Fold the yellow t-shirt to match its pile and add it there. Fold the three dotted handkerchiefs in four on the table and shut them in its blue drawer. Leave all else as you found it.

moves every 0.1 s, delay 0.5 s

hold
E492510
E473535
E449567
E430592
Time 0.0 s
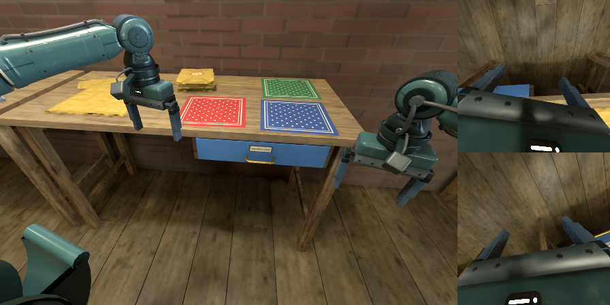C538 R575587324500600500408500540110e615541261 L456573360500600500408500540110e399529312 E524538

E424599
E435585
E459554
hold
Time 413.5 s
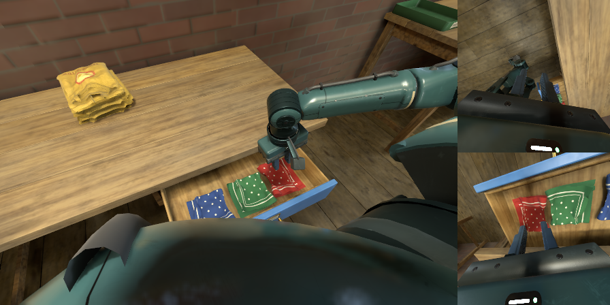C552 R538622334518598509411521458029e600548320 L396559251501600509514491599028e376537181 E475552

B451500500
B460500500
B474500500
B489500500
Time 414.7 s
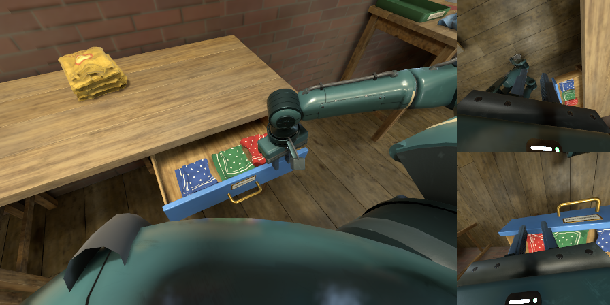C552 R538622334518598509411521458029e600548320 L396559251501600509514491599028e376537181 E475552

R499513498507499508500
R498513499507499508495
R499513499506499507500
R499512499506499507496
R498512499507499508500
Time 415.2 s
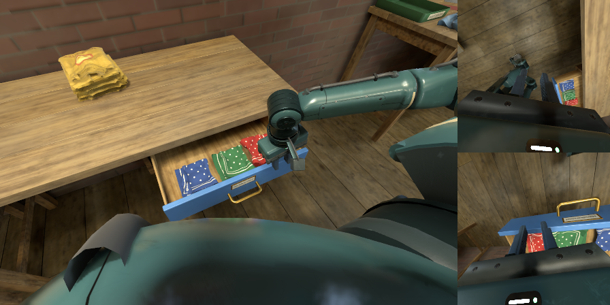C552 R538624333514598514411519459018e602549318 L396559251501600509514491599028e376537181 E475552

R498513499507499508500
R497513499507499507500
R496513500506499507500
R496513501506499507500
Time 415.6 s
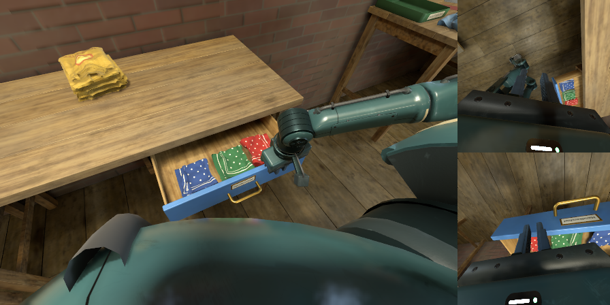C552 R537630333502597524410512459008e606550314 L396559251501600509514491599028e376537181 E475552

R496513503506499507492
R496513504506499507500
R496512504506499506500
R497507502
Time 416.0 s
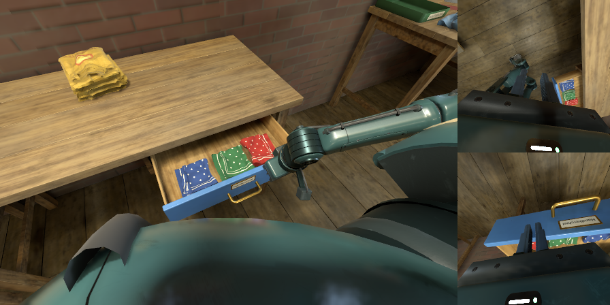C552 R536635333492594533409507459008e608552311 L396559251501600509514491599028e376537181 E475552

R498502500501500501500
hold
hold
R500500502
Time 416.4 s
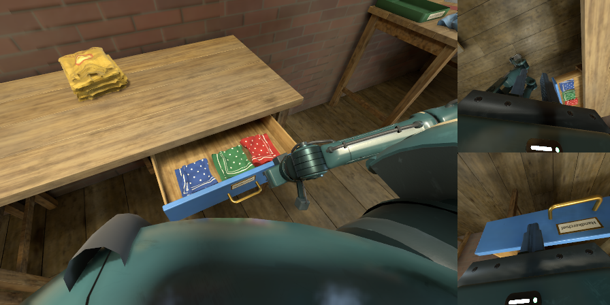C552 R534641334482590541409501458000e609554310 L396559251501600509514491599028e376537181 E475552

R499500503
R498500505
R497500507
R496500508
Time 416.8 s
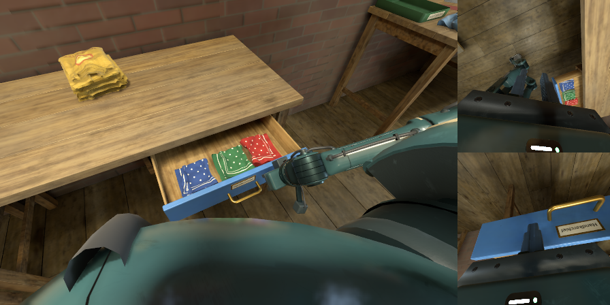C552 R533642334480588543409500458000e609555310 L396559251501600509514491599028e376537181 E475552

R496500508
R495499512
R493499516501500501500
R492500517
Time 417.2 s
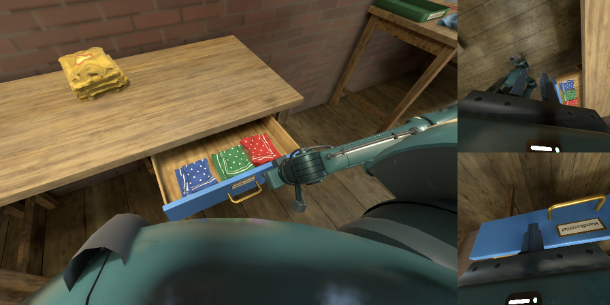C552 R532642336481588543409501458000e608555311 L396559251501600509514491599028e376537181 E475552

R492500517
R492500518e492498509
R491500519e491499509
R491500520
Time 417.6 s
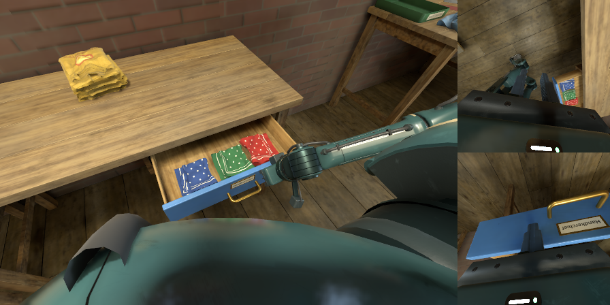C552 R531642339481589542409500458000e606556313 L396559251501600509514491599028e376537182 E475552

R492500520
R491500520
R491500521
R491500521
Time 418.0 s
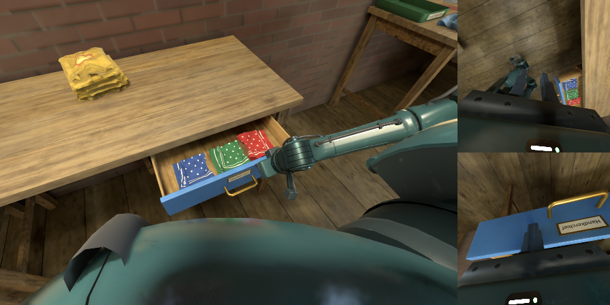C552 R528642345480589542409500458000e603556316 L396559251501600509514491599028e376537182 E475552

R491500521
R491500521
R491500521
R491500521
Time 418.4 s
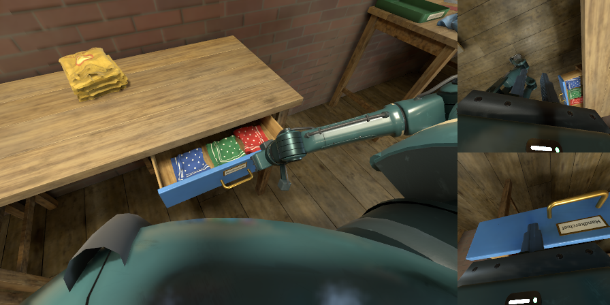C552 R525642351480589542409500458000e600557318 L396559251501600509514491599028e376537182 E475552

R492500521
R492500520
R492500520
R492500520e489499508
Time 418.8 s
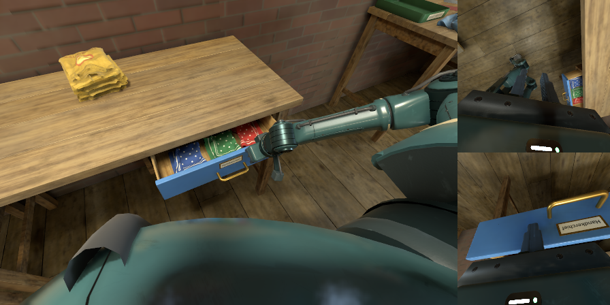C552 R521642359480589542409500458000e596557321 L396559251501600509514491599028e376537182 E475552

R493500520
R493500519501500500500
R494500518
R494500517
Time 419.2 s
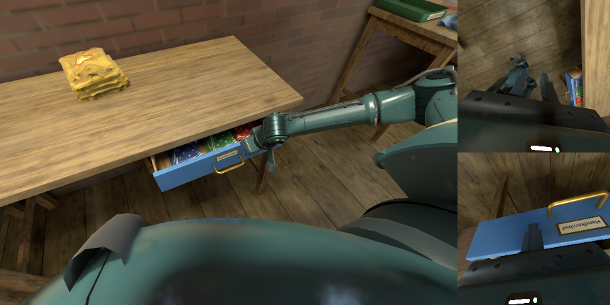C552 R518642366480589542410500457000e592558324 L396559251501600509514491599028e376537182 E475552

R494500516
R495500515
R495500514
R496500513
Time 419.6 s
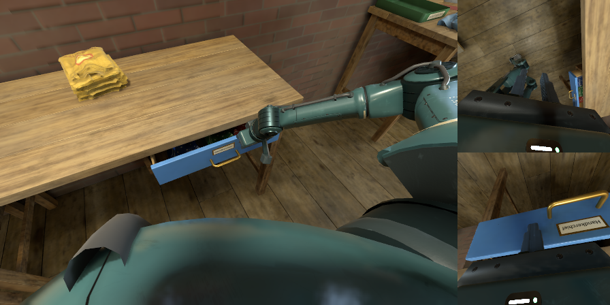C552 R515642372480589541410500457000e588557326 L396558251501600509514491599028e376537182 E475552

R496500512
R497500511
R498500509
R499500507
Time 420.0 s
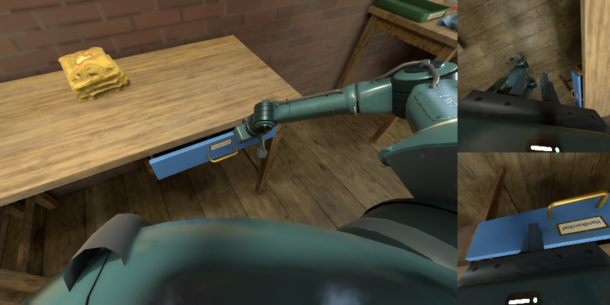C552 R513642376480589541410500457000e585558328 L396558251501600509514491599028e376537182 E475552

hold
hold
R499500506
R499500507
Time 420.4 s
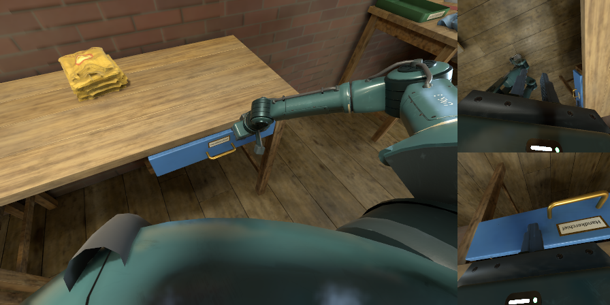C552 R512642379480589541410500457000e583558328 L396558251501600509514491599028e376537182 E475552

R499500508
R498500508
R498501508
R499501508
R499501507
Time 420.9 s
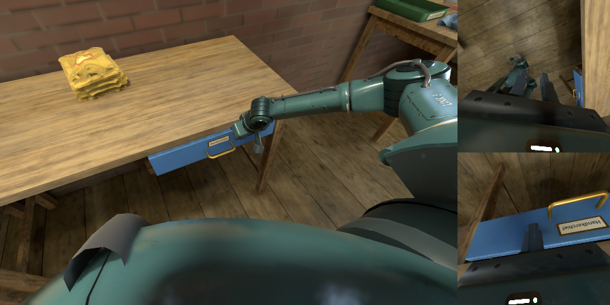C552 R512642379480589541410500457000e583558329 L396558251501600509514491599028e376537182 E475552

R499501507
hold
hold
R499501507
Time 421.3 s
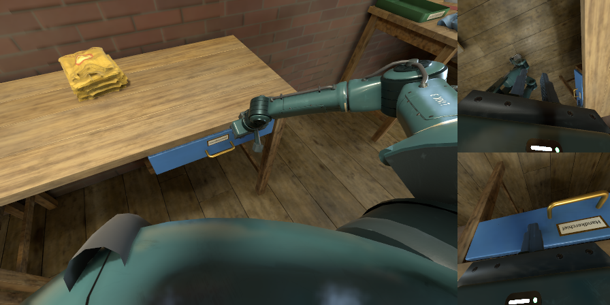C552 R511642380480589542410500457000e582558329 L396558251501600509514491599028e376537182 E475552

R499501508
hold
R498501509
R498501510
R498501511
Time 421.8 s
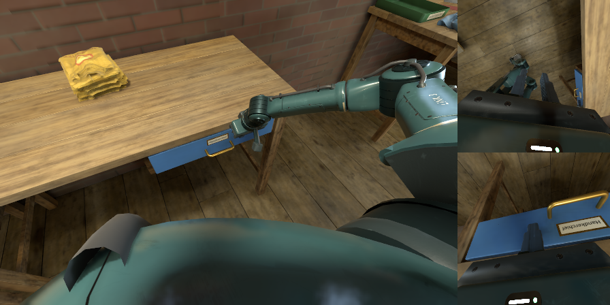C552 R511642381480589541410500457000e582558329 L396558251501600509514491599028e376537182 E475552

hold
hold
R501499503502501501510 L500500502500500500507
R504497496 L500500502500500500513
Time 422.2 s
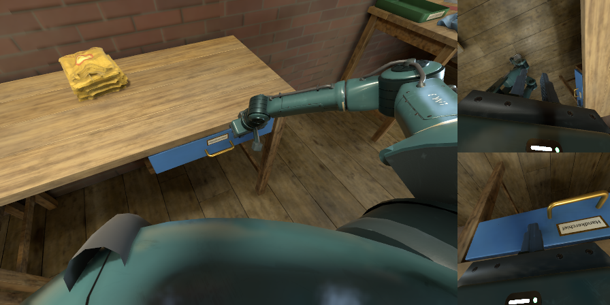C552 R511642381480589541410500457000e581558330 L396558251501600509514491599028e376537182 E475552

R507495487502500500500e511494496
R509494481501500500506 L500500499500500500506
R509493481
R510494480500500500511 L500501500500500500506
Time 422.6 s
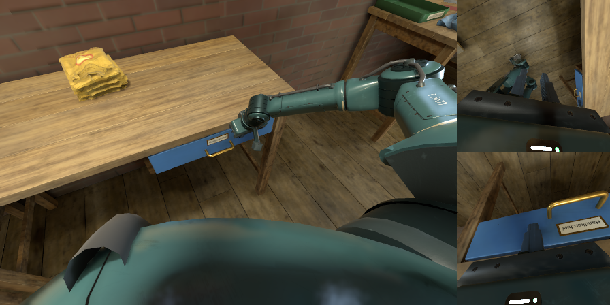C552 R511642381480589541409500457000e582558329 L396558251501600509514491599033e376537182 E475552

R510493480498500499500 L500500500
R511491480495500498512 L500500500500500500506
R512490481494500497500
R513490481495500497512 L500500500500500500506
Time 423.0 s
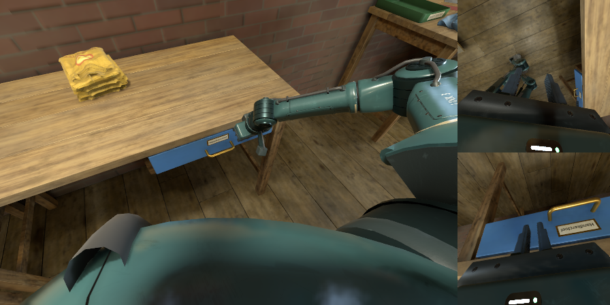C552 R515639373480588543409500458019e588556326 L396559251501600509514491599052e376537181 E475552

R514488481495500498500
R516487481494500498513 L500500500500500500506
R517486481494500497500
R517485482495500497513 L500500500500500500506
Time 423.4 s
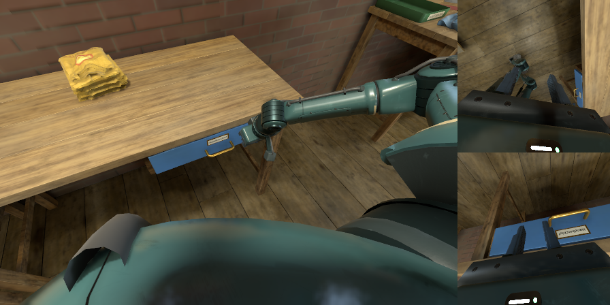C552 R520635364483591537409500458040e594554323 L396559251501600509514491599064e376537181 E475552

R519484482495500497500
R520483482494500498513 L500500500500500500506
R520482481494500498500
R521481481494500497513 L500500500500500500506
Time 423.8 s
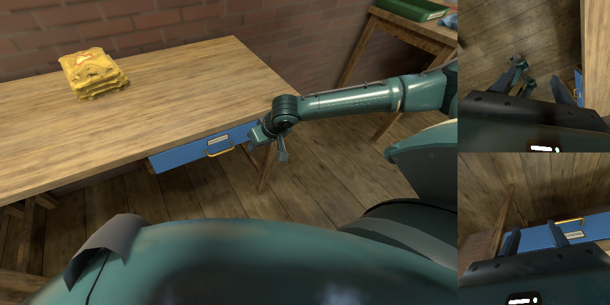C552 R528629355486595529409500457062e601550319 L396559251501600509514491599076e376537181 E475552

R522480481495500497500
R521481482495500498500
R513489489
R504497497499500499500
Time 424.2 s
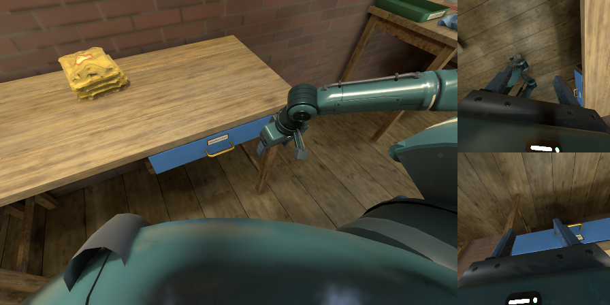C552 R537621347490597521410500457084e609546312 L396559251501600509514491599088e376537181 E475552

hold
hold
hold
hold
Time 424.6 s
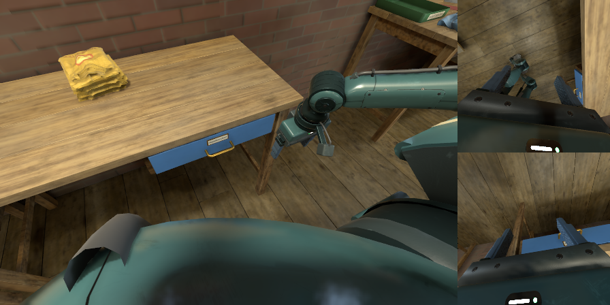C552 R544615341492598516410500457090e615542304 L396559251501600509514491599090e376537182 E475552

hold
hold
hold
hold
